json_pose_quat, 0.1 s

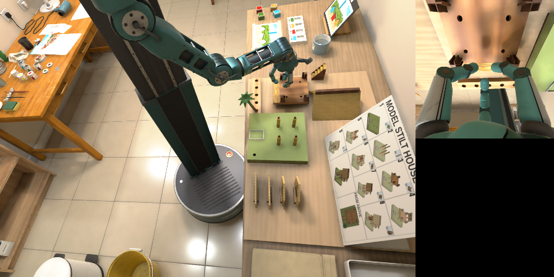R 65 490 102, -5 -7 -100, 42 -91 5, 30, tips 0 -23 152, 20 12 153, -20 12 152. Base. Camera 715 -32 975, -55 8 -83, 45 87 -20
{"arm": {"position": [0.065, 0.490, 0.102], "rotation": [0.031, 0.976, 0.215, -0.031], "gripper": 0.030, "thumb": [0.000, -0.023, 0.152], "index": [0.020, 0.012, 0.153], "middle": [-0.020, 0.012, 0.152]}, "base": [0.000, 0.000, 0.000]}

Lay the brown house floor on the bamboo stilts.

{"arm": {"position": [0.064, 0.489, 0.091], "rotation": [0.026, 0.976, 0.214, -0.032], "index": [0.020, 0.011, 0.153]}, "base": [0.000, 0.000, -0.001]}
